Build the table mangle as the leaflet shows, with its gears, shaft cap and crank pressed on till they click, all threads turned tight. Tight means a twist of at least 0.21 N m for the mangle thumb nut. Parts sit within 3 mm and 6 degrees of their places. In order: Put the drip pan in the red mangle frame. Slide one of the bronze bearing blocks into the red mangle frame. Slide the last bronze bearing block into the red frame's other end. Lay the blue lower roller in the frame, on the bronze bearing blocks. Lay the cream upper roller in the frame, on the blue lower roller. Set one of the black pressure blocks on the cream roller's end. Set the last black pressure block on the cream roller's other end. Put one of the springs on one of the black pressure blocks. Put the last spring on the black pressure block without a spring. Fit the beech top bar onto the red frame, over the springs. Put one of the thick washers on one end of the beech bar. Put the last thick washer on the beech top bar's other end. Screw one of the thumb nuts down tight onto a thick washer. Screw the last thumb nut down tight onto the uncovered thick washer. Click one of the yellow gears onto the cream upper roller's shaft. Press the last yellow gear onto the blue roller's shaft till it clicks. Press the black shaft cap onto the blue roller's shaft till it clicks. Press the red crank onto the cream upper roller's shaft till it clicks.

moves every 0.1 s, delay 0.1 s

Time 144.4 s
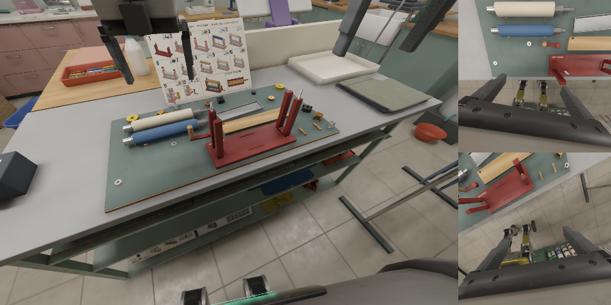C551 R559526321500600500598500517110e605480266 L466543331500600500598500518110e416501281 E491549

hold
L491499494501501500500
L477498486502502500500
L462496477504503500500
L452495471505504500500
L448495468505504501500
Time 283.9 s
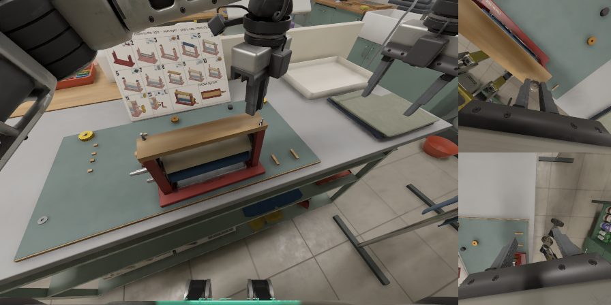C552 R584552324500600500558500419072e622508264 L515557324500600500563500578019e448516303 E500550

hold
hold
hold
L508501494499500500500
L515502488
L513505489
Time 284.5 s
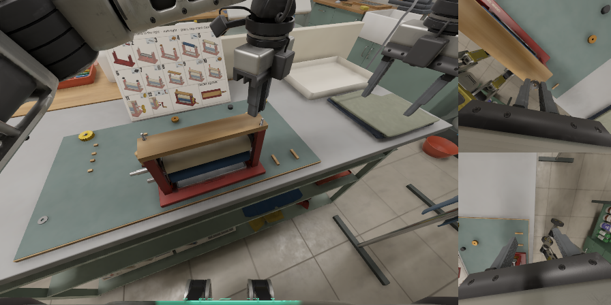C552 R584552324500600500558500419072e622508264 L518557321500600500563500578019e450516303 E500550

L507507494
L503508498
L501508499
L500507500
L500507500
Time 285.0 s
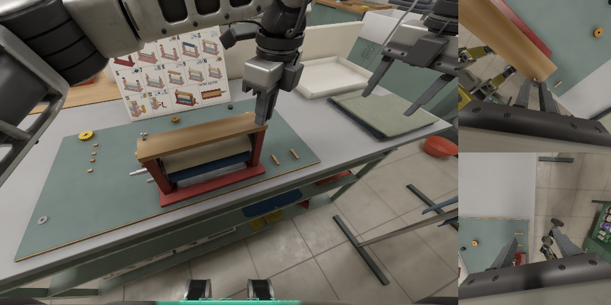C552 R584552324500600500558500419072e621508264 L520561320500600500563500578019e451518303 E500550

L500508500
L500507500
L500504500
hold
hold
L500501500500500500510
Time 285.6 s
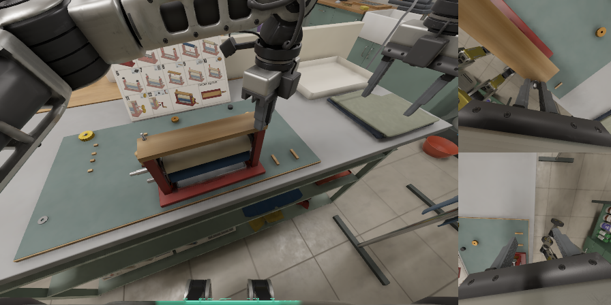C552 R584552324500600500558500419072e621508264 L520564320500600500563500578019e451519303 E500550

L500501500500500500507
hold
hold
L500497500
L500490500
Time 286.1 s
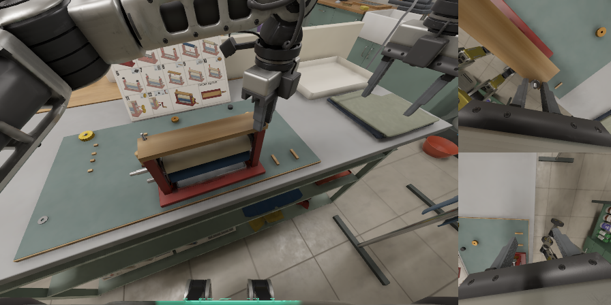C551 R584552324500600500558500419072e621508264 L520564320500600500563500578026e451519303 E500550

L501480500
L500474500
L500474500
L500478500
L500486500
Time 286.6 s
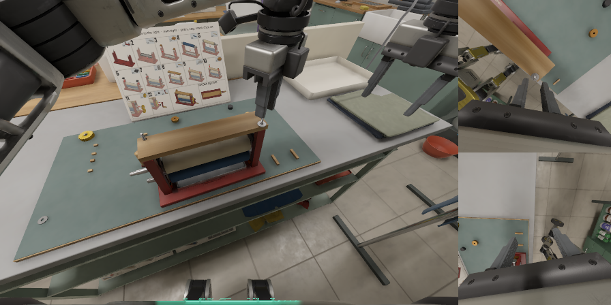C552 R584552324500600500558500419072e621508264 L520552320500600500563500578026e452513302 E500550

L500494500
hold
hold
hold
B500500506
B500500518
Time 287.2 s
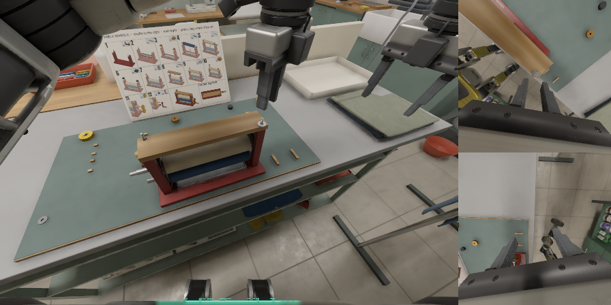C552 R584552324500600500558500419072e621508263 L520550320500600500563500578026e452512302 E500550

B500500531
R498500501 L498500501 B500500543
B500500553
L499500500500499500500 B500500562
B500500569
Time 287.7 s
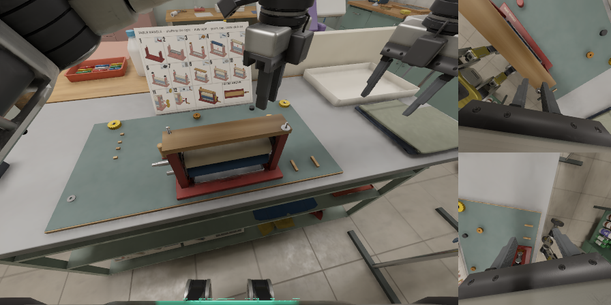C552 R584553324500600500558500419072e622508261 L520550320500600500563500578026e454512303 E500550

B500500574
B500500576
B500500575
B500500573
R500500500 L500500500 B500500569
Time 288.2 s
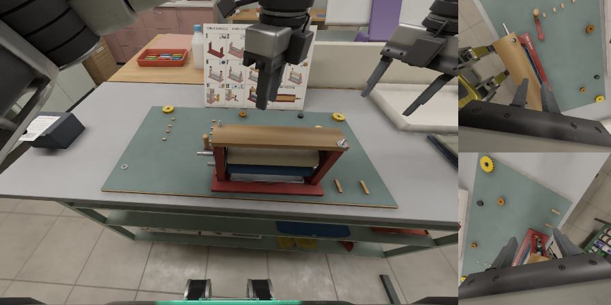C552 R584553324500600500558500419072e623508261 L520550320500600500562500578026e454512303 E500550

B500500563
B500500554
B500500544
B500500532
R501500499 L501500500 B500500520
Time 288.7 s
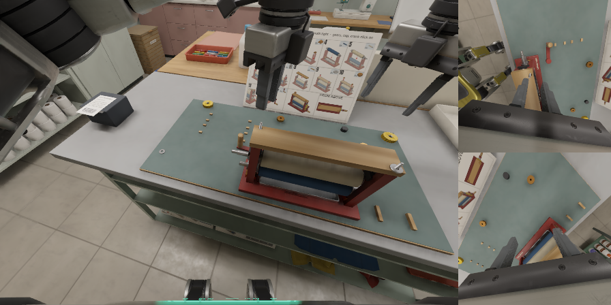C552 R584553325500600500558500419072e622508262 L520550320500600500562500578026e453512302 E500550

hold
R502500499 L502500499500501500500
L501500499
L500500500
hold
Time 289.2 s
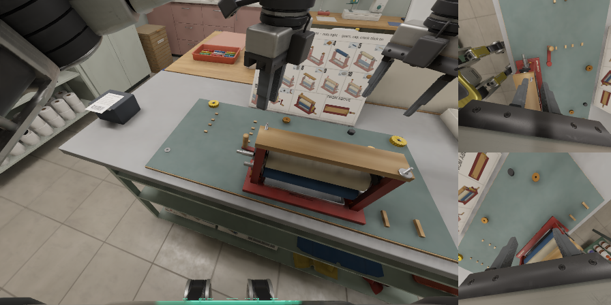C552 R584553324500600500558500419072e621508264 L520550320500600500563500578026e452512302 E500550

hold
hold
L486509503500497500524e484497500
L471519506500493500500e469500501
L459525509500489500500e458508501
L454529510500486500500
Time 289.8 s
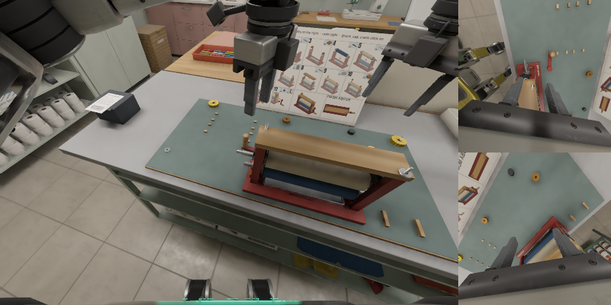C552 R584553324500600500558500419072e621508264 L514554321500600500559500581050e445511302 E500550

L451531510500484500500
L450532510500482500500
L451532511499481500500
L451531511499481500500
L451531511500481501500
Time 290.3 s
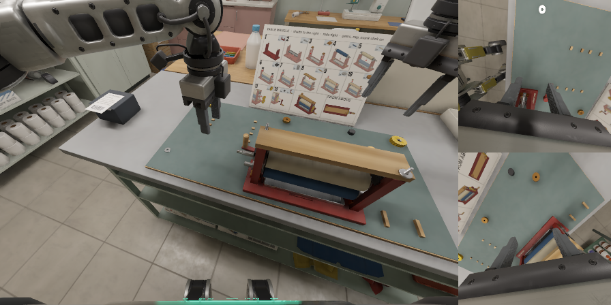C552 R584553324500600500558500419072e622508264 L488570326501600500532500595050e421521299 E500550

L451531510500481501500
L451531510500482500500
L451531511500482500500
L452531511500483500500
L454530510500486500500
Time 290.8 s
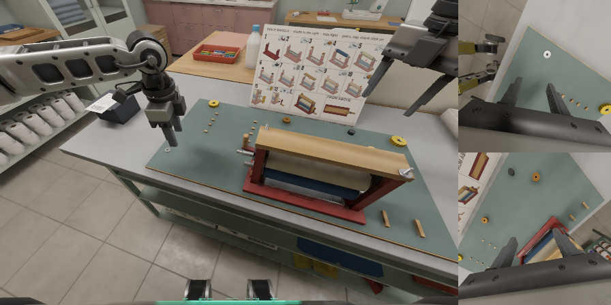C552 R584553324500600500558500419072e622508264 L461588332500600500497500600050e403529290 E500550

L461525508500490501500
L470518506501493501500
L484510503501496500500
hold
hold
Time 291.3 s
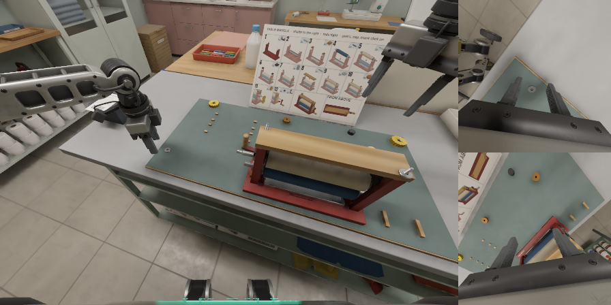C552 R584553324500600500558500419072e622508264 L443599335500600500479500598050e394535282 E500550

hold
hold
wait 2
L508503502500500500488
L515508503
L518511503
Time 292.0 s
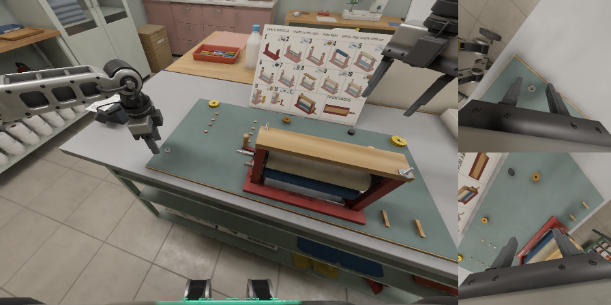C552 R584553324500600500558500419072e622508264 L446601336500600500479500598038e396535284 E500550

L516512503
L509512502
L503511500
L500506500500500500500
L500502500
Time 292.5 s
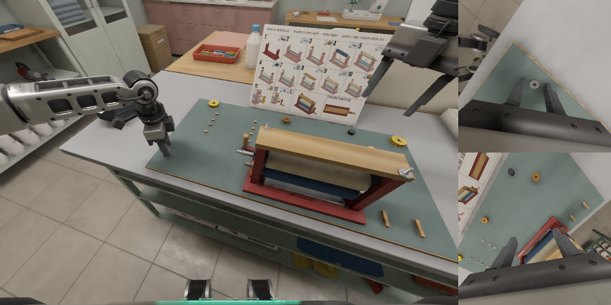C552 R584553324500600500558500419072e622508264 L450606337500600500479500598038e400538287 E500550

hold
L500501500500500500462
hold
hold
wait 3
R514500504500502500500 L504490499
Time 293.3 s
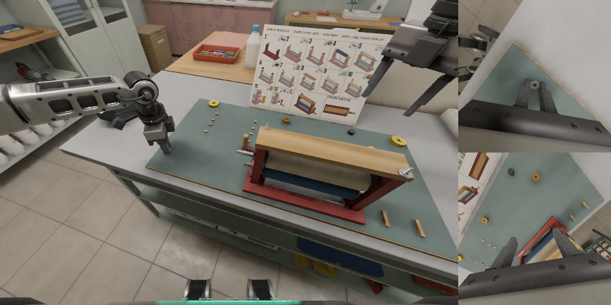C551 R584553324500600500558500419072e622508264 L450606337500600500479500598018e400538287 E500550

R530500509500505500500 L510480497500501500500
R543500513500508500500 L525471493500504500500
R547500515500509500500 L537469490500507500500
R542500513500508500500 L544468488500509500500
R531500509500505499500 L546469487499510500500
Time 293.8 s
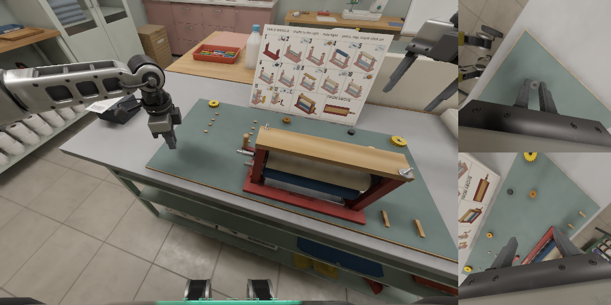C552 R603553330499600500548500412072e623511262 L463594333500600500486500599018e406532292 E500550

R516499505501502499500 L546469486499511500500
R505500502 L545469486500512500500
L546469487500512500500
L546469487500512500500
L546469487500512500500
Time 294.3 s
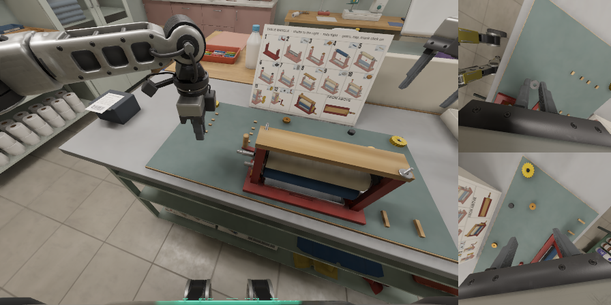C552 R609552332500600500546500411072e623511263 L485578327500600500505500600018e419526299 E500550

L545469487500511500500e538479507
L545470487500510499500
L542472487500509499500
L535477489500507500500
L526482493500505500500
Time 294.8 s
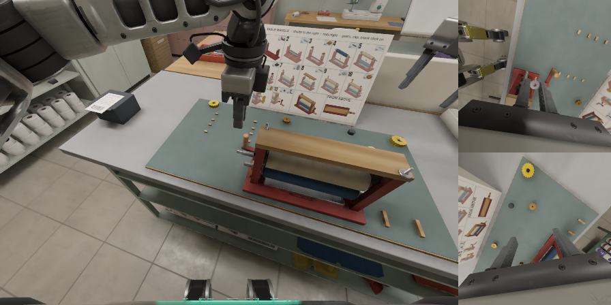C552 R609552332500600500546500411072e623511263 L510562320500600500525500597018e440516303 E500550

L514491496
L504497499
hold
hold
hold
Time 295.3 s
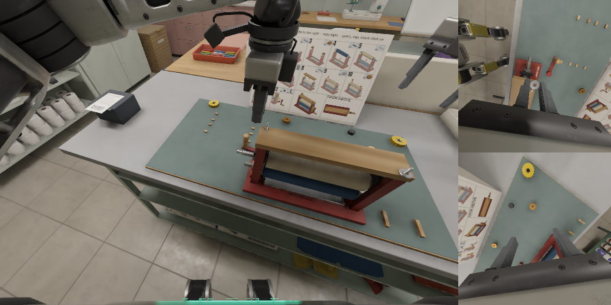C552 R609552332500600500546500411072e623511263 L517557318500600500529500596018e447514302 E500550

hold
hold
L509501497
L518502494
L516505495
L508507498500499499500
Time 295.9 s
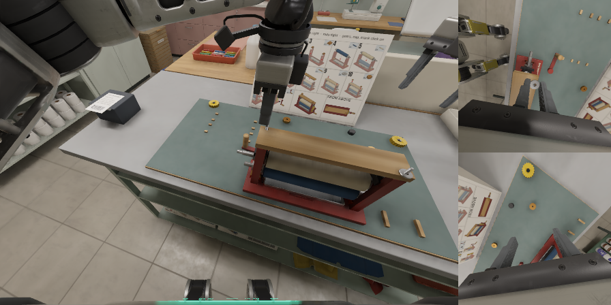C552 R609553332500600500546500411072e623511263 L522558317500600500529500596018e452514302 E500550

L503508499
L501508500
L500508500
L500508500
L500507500
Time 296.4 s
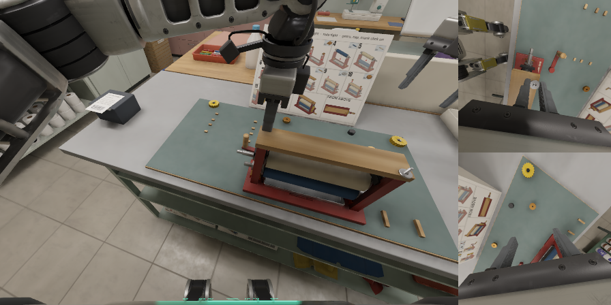C552 R609552332500600500546500411072e623511263 L522562316501600500529500596018e452516303 E500550

L500507500
hold
hold
R489509509500497500486e495496508 L500501501500500500510
R477519519500493500500 L499499501500500500508
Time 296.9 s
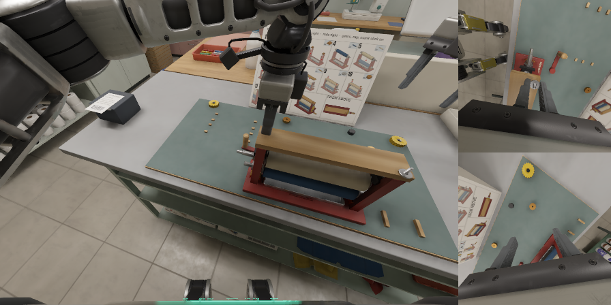C551 R608553333500600501546501411072e623511263 L522564316501600500529500596018e452517303 E500550

R468526527499488500500 L495490501
R464530530500484500500 L487480501501501500500
R462532531501482500500 L468481502501502500500
R461532532501480500500 L449489503500503500500
R460532533500479500500 L439495504499504500500
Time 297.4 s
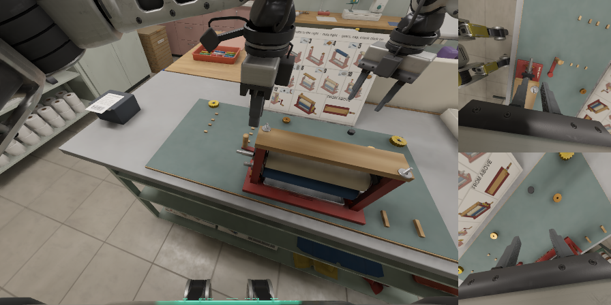C551 R590568347500600500568500427058e614511277 L512557317501600501530499595026e445514303 E500550

R460533533500479500500 L438497504499505500500
R461533532501480501500 L438497504500506501500
R462532532501480501500 L438497504500506501500
R462531532501482500500 L438497504499506501500e449498475
R463530531501484500500 L438498504499507500500e453495471
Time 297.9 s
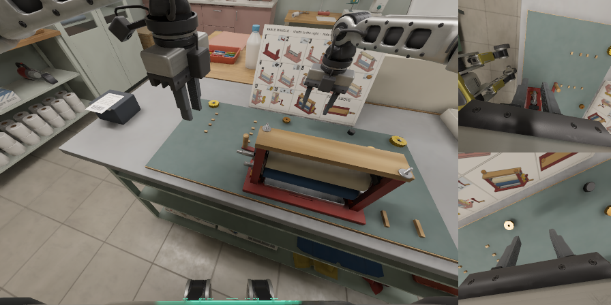C552 R566588366500600500592500460058e589522299 L476555319501600500541500591026e410516293 E500550

R470526526501488500500 L438497504500507500500e456501469
R478519520501492500500 L438497503500506501500e462506470
R488509511501496500500 L439496504500506501500e466506469
L439497504500506501500
L439497504500505501500
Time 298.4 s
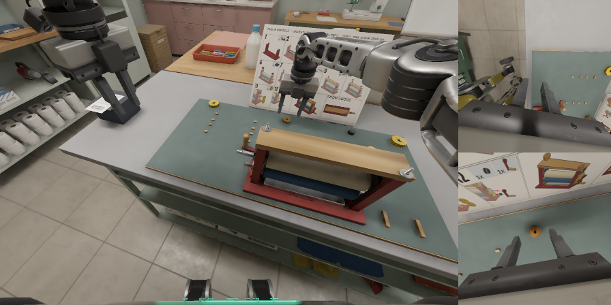C552 R556596374500600500596500473058e572531305 L442553321501600500552499586026e389518275 E500550

L441497504500504501500
L451498503500503501500
L463499502500503500500
L480499501
L494499501500500501500
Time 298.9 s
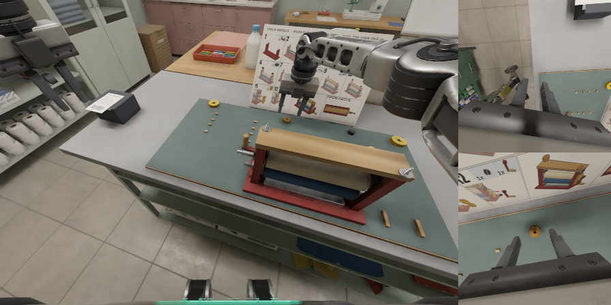C552 R556596375500600500596500472058e572531305 L419552322501600500556499583026e382521265 E500550

L500500501
hold
hold
hold
R500511499499499499488
R499521498
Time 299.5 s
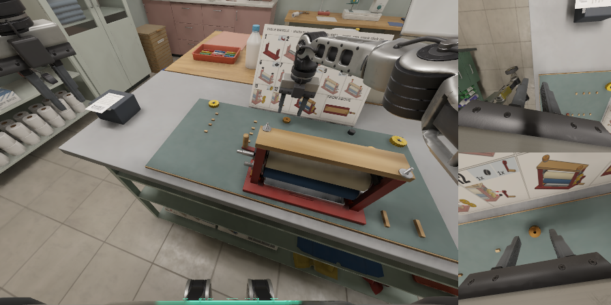C552 R556596375500600500596500472058e572531305 L419552322500600500556500583026e382521265 E500550

R499523499
R500518500
R500510500
R500503500
hold
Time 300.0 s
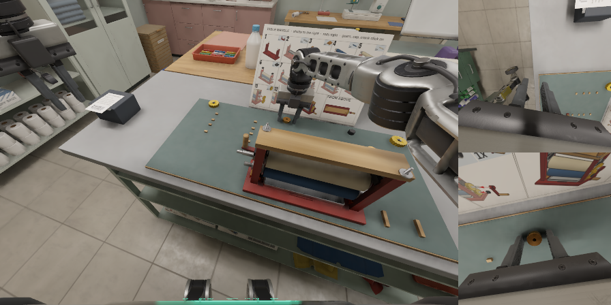C552 R556605374501600499596499473046e569536305 L419552322500600500556500583026e382521265 E500550

hold
hold
R500500500500500500460
R500500500500500500460
R500500500500500500463
hold
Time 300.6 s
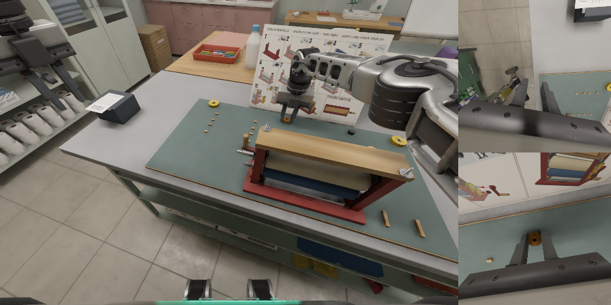C552 R556605374501600500596499473025e570536305 L419552322500600500556500583026e382521265 E500550

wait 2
R498487499
R494472497500499500500
R482461491500494500500
R469458484500488500500e511468497
R462457479500483500500e508466495
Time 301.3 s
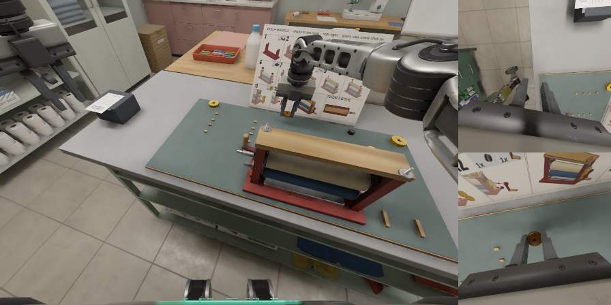C552 R552595372501600500597499477025e574529304 L419552322500600500556500583026e382521265 E500550

R461458473499480501500e506470495
R463461466499477501500e509471492
R467464459499476501500
R473467453499475500500
R477470448500475500500
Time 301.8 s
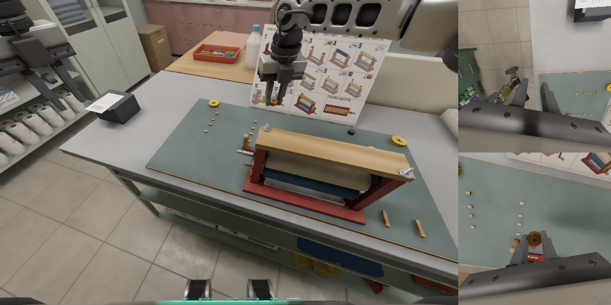C552 R532572353500600500598500520025e581510299 L419552322500600500556500583026e382522265 E500550

R480473445500476500500
R481474444499477501500
R482475445498478501500e508482489
R483476447499481500500
R485480456499486500500
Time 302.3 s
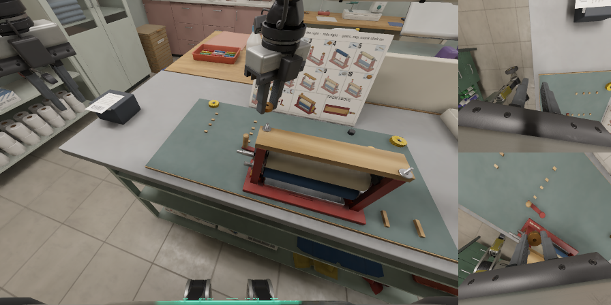C552 R522558324500600501581500559025e587500293 L419553322500600500556500583026e382522265 E500550

R489486468499490500500
R494492483
hold
hold
hold
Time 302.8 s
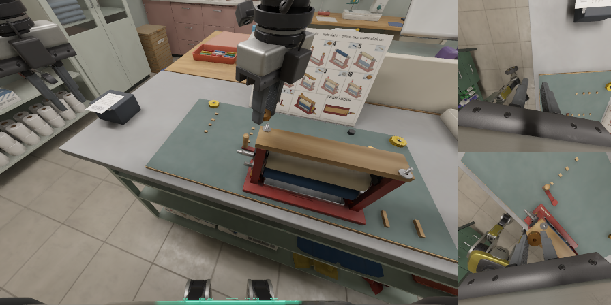C552 R518552312500600500573500568025e587498292 L419553322500600500556500583026e382522265 E500550

R500500500
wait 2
R507504507
R513509513500499501500
R512513510
R506514505
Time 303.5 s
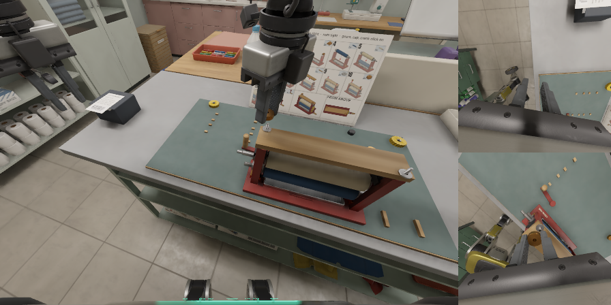C552 R521554315500600500573500569025e589500292 L419553322500600500556500583026e382522265 E500550

R501512501
R500509500
R500508500e499500500
R500507500
R500504500
